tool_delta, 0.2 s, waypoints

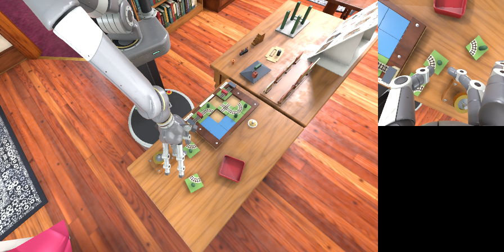R -80 685 251, 26 95 -17, -29 -9 -95, 30, tips 0 -28 176, 30 122 159, 0 26 178, -30 125 157. Base. Camera 753, -8 89 45, 100 9 0

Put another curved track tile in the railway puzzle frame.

R503499510500500500490t500505500i500502498m500494500r500500500 B500500500
